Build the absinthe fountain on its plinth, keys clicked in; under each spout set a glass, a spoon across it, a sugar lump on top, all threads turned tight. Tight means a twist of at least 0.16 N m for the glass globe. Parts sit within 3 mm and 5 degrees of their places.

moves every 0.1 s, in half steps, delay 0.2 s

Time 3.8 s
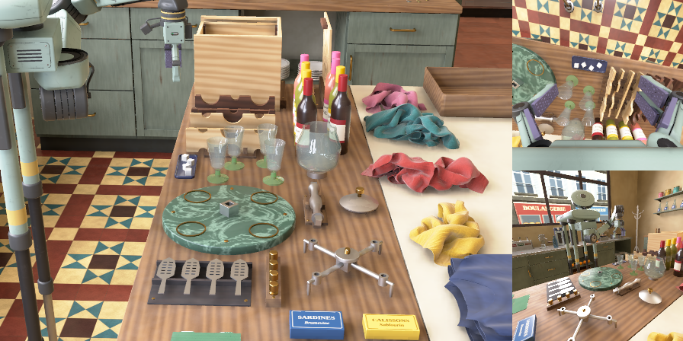C525 R446653730500600500483500599120e367618763

hold
R500506502500504500500
R499514502500508500500
R499534504501514496500
R500558506501522489500
R499568504500512492500
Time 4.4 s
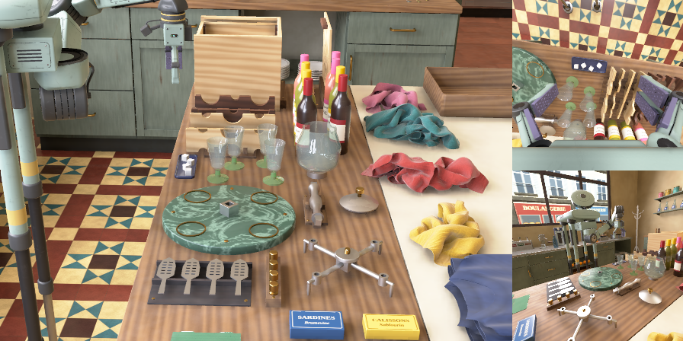C525 R446656730501600500489500599120e366621765

R500564498500488502500e491516504
R500554494500478506500
R500540494500484506500
R501524498499492504500
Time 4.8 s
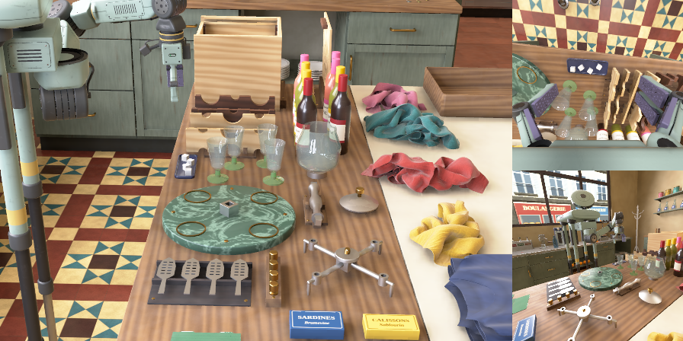C525 R446670730502600500486500599120e364627766

hold
hold
hold
hold
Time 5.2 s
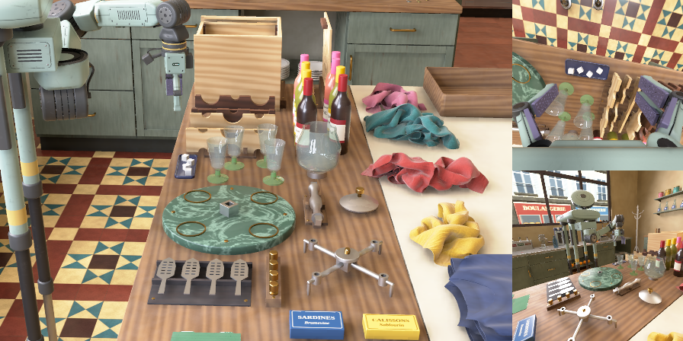C525 R446673730500600500483500599120e365628767

B500499499
B499495498
B499489496
B498483494
B498478493
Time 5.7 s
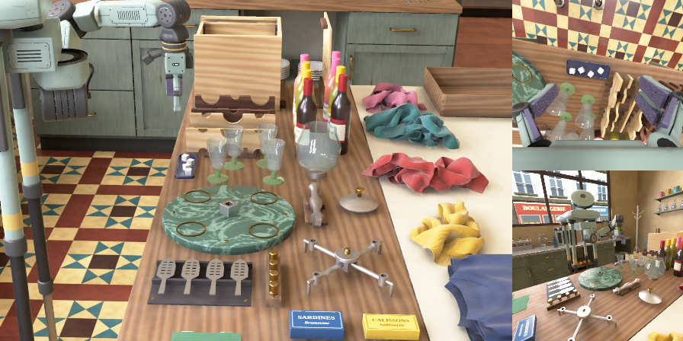C525 R447673727500600500483500599120e366628764

B497473491
B496469489
B496465488
B496462487
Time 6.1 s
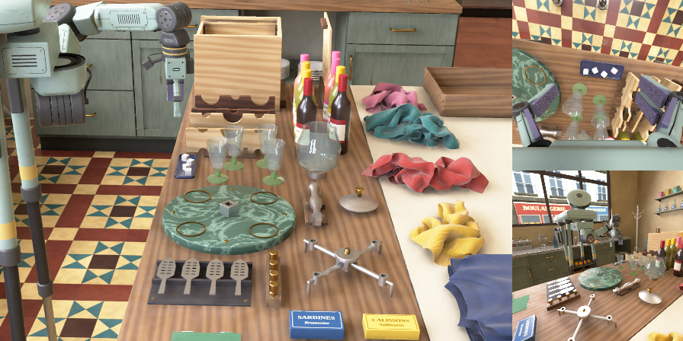C525 R449673713500600500486500599120e369628753

B495459485
B495458484
B495457485
B495456485
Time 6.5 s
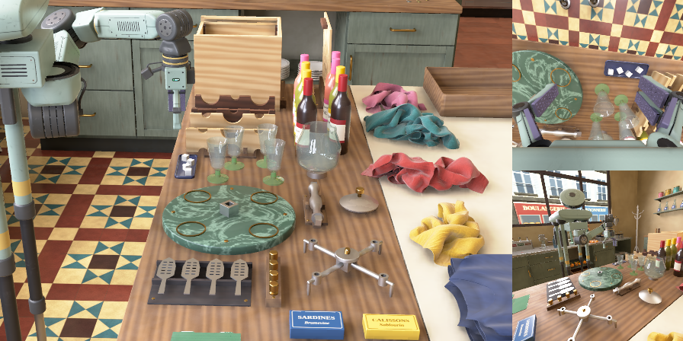C525 R451673691500600500490500600120e373628734

B495456485
B495458485
B495461486
B495462486
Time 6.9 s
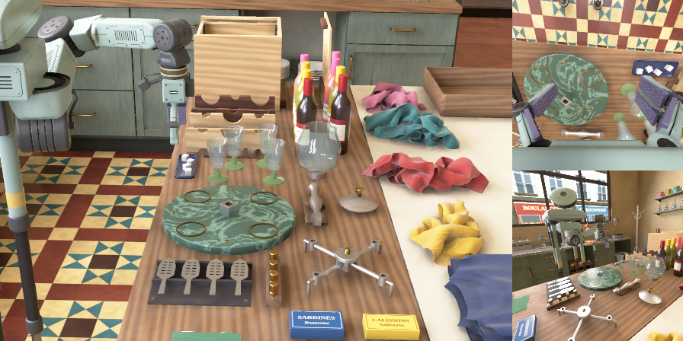C525 R453673667500600500495500600120e377628713

B496466488
B497470489
B497474491
B498479493
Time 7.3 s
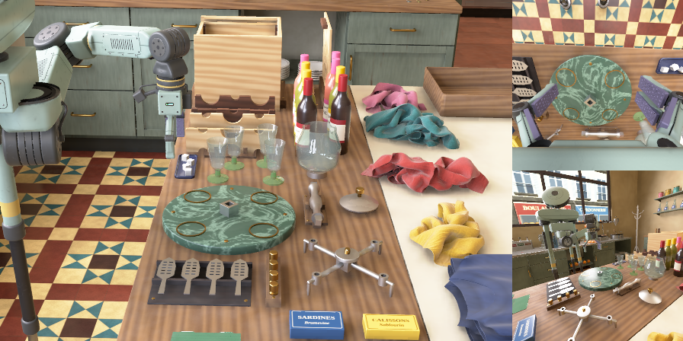C525 R453673648500600500498500600120e379628697

B498484494
B499489496
hold
hold
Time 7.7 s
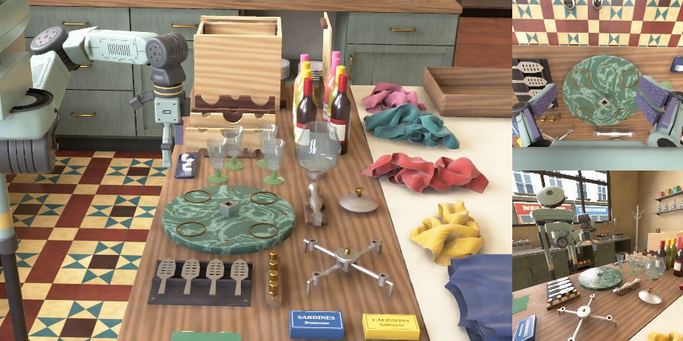C525 R453673638500600500500500600120e380628688

hold
E505499
E527497
E558494
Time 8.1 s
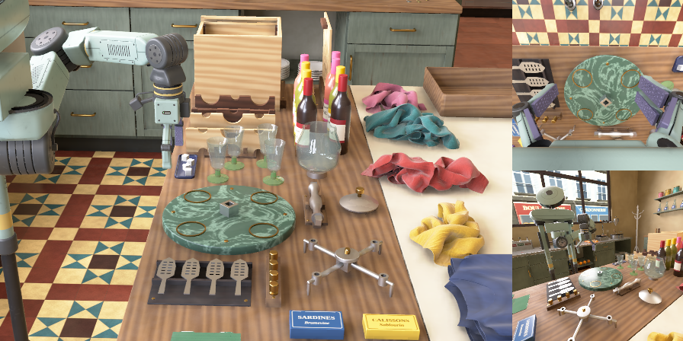C525 R453673638500600500500500600120e380628688

E589490
E606488
E601489
E575492
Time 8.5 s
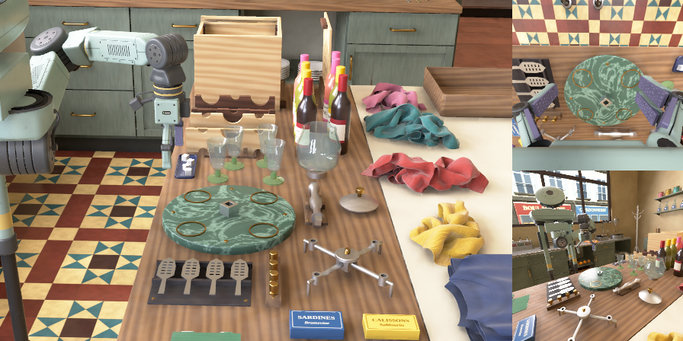C525 R453673638500600500500500600120e380628688

hold
hold
hold
hold
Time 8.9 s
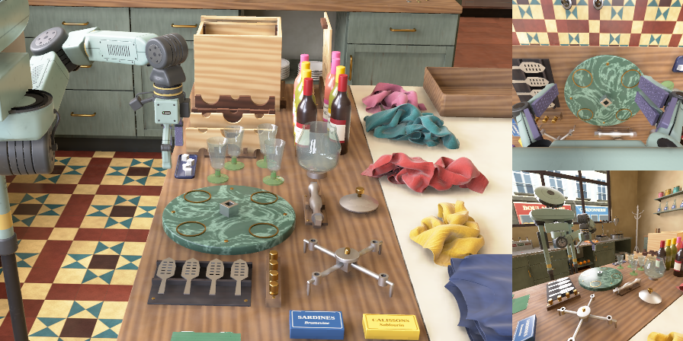C525 R453673638500600500500500600120e380628688

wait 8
R500500498
hold
hold
hold
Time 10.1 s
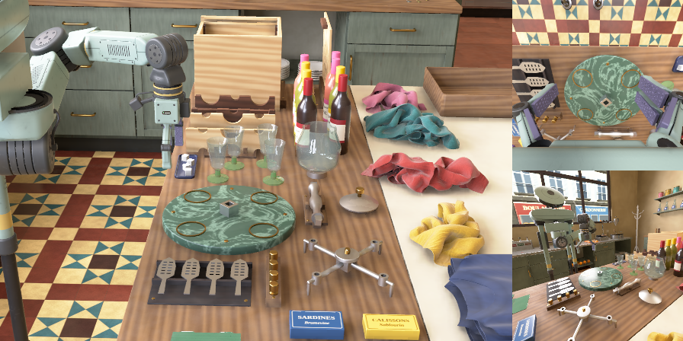C525 R453673638500600500500500600120e380628688

R512504502500496500460
R528508504500492500460
R555514508500486498460
R577520509500480498460
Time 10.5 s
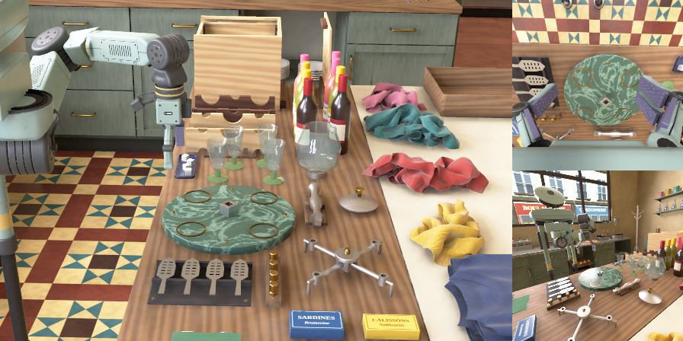C525 R456674638500600500497500600117e382627688

R595524512501472496460
R605526515501466496460
R609526516503460494460e577488483
R611526516503456494460
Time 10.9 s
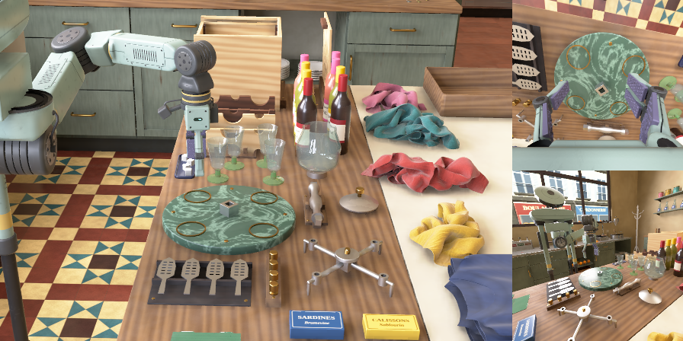C525 R474678640501600500479500598083e396627687

R609526514503450494464
R609526514503444494500
R609528512503438494500
R607528512503438494500
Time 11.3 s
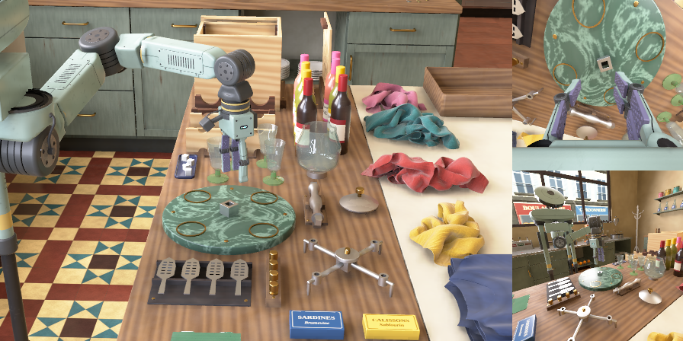C525 R497684644503600503446499584047e414626682

R610530510505436493500
R608532510507436493500
R605536511509436493500
R601538513511436494500
